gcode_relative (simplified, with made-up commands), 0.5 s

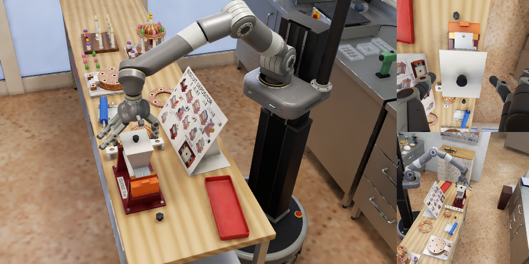R 698 -114 259, 0 0 -100, 92 -40 0, 124, tips 0 -75 176, 30 125 157, 0 73 179, -30 123 159. Base. Camera 1413 928 1333, -54 -55 -64, -74 67 5

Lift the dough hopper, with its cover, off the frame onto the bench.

G91 G1 X-0.3 Y0.1 Z-40.1 A-0.3 B-0.3 C-0.1 S124.5
